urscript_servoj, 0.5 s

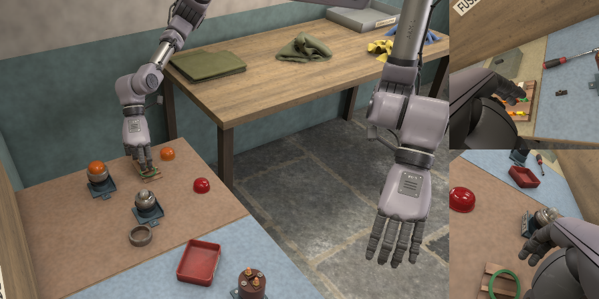R joints -24 38 99 63 -44 -47, 315 -402 61, 0 0 -100, 79 62 0, 58, tips 15 10 124, 24 83 125, 5 83 125, -11 40 66, -27 37 59. L joints 6 1 113 1 -82 1, 497 276 249, 0 0 -100, -100 0 0, 96, tips 15 12 123, 26 -105 124, 5 -106 125, -16 -106 122, -40 -102 103. Torso joints 656. Base. Camera 1069 230 819, -72 -35 -60, -43 90 0
servoj([-0.4213, 0.6551, 1.7296, 1.0957, -0.7707, -0.8238]) # right
rq_move(102) # right
set_thumb([0.015, 0.010, 0.124]) # right
set_index([0.024, 0.083, 0.125]) # right
set_middle([0.005, 0.083, 0.125]) # right
set_ring([-0.011, 0.040, 0.066]) # right
set_little([-0.027, 0.037, 0.059]) # right
servoj([0.1082, 0.0234, 1.9716, 0.0203, -1.4335, 0.0098]) # left
rq_move(0) # left
set_thumb([0.015, 0.012, 0.123]) # left
set_index([0.026, -0.105, 0.124]) # left
set_middle([0.005, -0.106, 0.125]) # left
set_ring([-0.016, -0.106, 0.122]) # left
set_little([-0.040, -0.102, 0.103]) # left
set_torso([0.656])
set_base([0.000, 0.000, 0.0000])

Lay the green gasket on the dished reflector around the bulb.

servoj([-0.3643, 0.5680, 1.6075, 1.0861, -0.7580, -0.9095]) # right
rq_move(101) # right
set_middle([0.005, 0.084, 0.125]) # right
set_ring([-0.012, 0.040, 0.065]) # right
set_little([-0.027, 0.038, 0.059]) # right
